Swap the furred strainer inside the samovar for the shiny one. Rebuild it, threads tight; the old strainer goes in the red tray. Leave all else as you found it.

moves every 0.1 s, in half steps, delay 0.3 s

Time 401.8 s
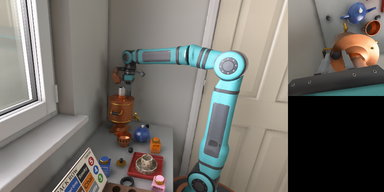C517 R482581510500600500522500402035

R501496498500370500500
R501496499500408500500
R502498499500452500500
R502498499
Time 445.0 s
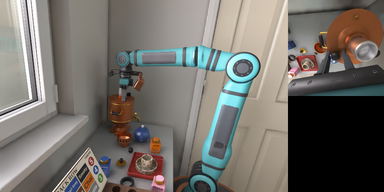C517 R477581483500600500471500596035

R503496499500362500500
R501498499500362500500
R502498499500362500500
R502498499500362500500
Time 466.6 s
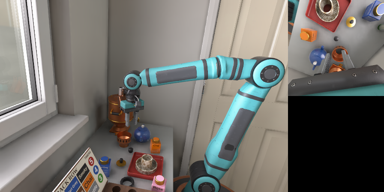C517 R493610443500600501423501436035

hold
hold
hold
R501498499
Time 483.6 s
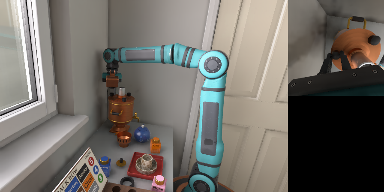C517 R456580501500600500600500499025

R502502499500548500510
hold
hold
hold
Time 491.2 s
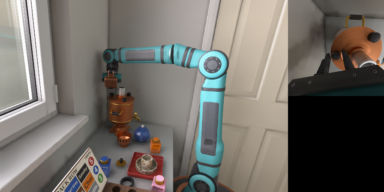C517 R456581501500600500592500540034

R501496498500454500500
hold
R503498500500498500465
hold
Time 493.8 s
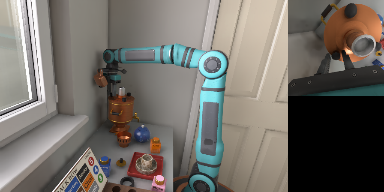C517 R456581501500600500581500441034

R502496499500368500500
R502496500500368500500
R502496500500368500500
R503498499500374500500
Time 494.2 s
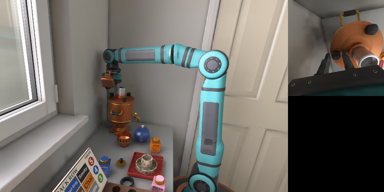C517 R456581501500600500599500511034

R503498499500412500500
R501498498500454500500
hold
R502498499500498500465
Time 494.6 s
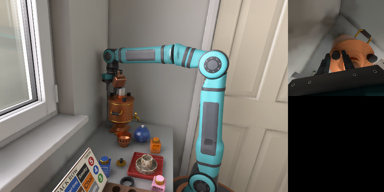C517 R456581501500600500567500574034

hold
hold
hold
hold
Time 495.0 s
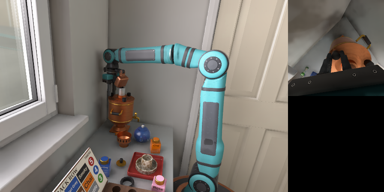C517 R456581501500600500562500578025

hold
R502498499500544500500
R502500499500590500500
R501500499500622500500
R501500498500630500500
R503500499500632500500
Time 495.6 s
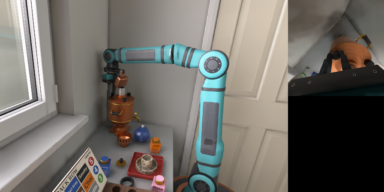C517 R456581501500600500572500570025

R502500499500632500500
R502502498500632500500
R502502500500626500500
R502502499500588500500
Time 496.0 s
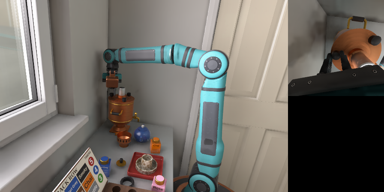C517 R456581501500600500600500499025

R502502499500546500510
hold
hold
hold
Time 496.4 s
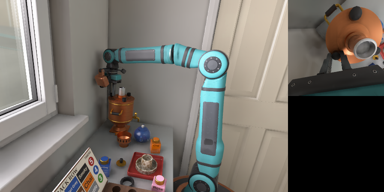C517 R456581501500600500577500436031

R502496499500492500500
R502496499500454500500
R502496499500412500500
R503496500500382500500
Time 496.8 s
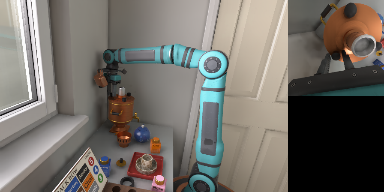C517 R456581501500600500576500435035

R503494501500372500500
R502496499500368500500
R502496500500368500500
R502496498500366500500
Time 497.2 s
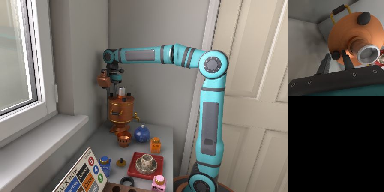C517 R456581501500600500600500491035

R503496499500374500500
R503496499500412500500
R503496500500456500500
R501496499500486500500
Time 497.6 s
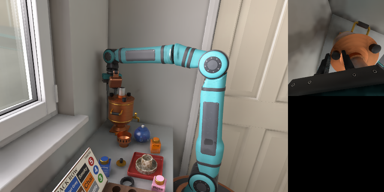C517 R456581501500600500582500557035

R502498499500498500465
hold
hold
R502500499
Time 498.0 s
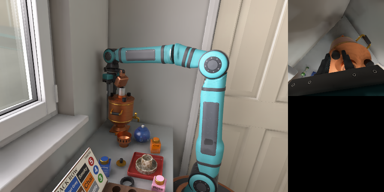C517 R456580500500600500562500578035

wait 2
R502500499500544500500
R502500499500588500500
R501502499500622500500
R501502498500632500500
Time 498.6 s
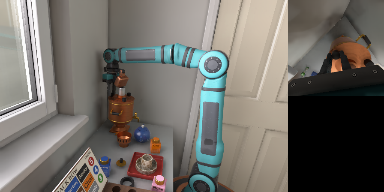C517 R456580501500600500566500575024

R503502499500634500500
R502502501500634500500
R502502500500634500500
R502502500500628500500
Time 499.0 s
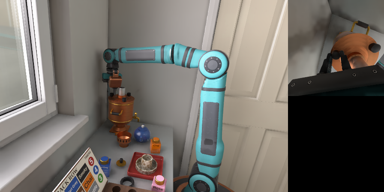C517 R456580501500600500598500519024

R502502499500590500500
R502502499500546500510
R502502499500516500500
hold
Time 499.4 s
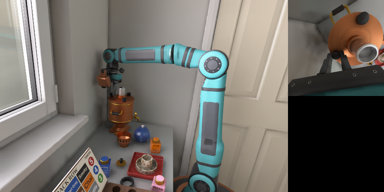C517 R456580501500600500584500445024

hold
R503498500500492500500
R503498500500456500500
R503498500500412500500
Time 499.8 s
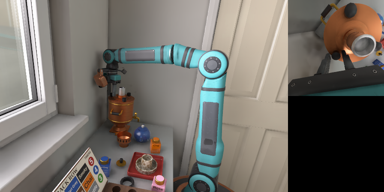C517 R456581500500600500576500435034

R502496499500382500500
R502496499500370500500
R502496499500368500500
R502496500500368500500
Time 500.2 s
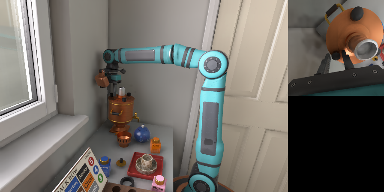C517 R456581501500600500593500462034

R502496500500368500500
R503496499500374500500
R503498499500412500500
R501498498500454500500
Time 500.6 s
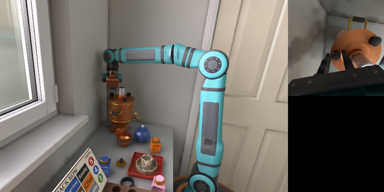C517 R456581501500600500592500540034

hold
R502498499500498500465
hold
hold
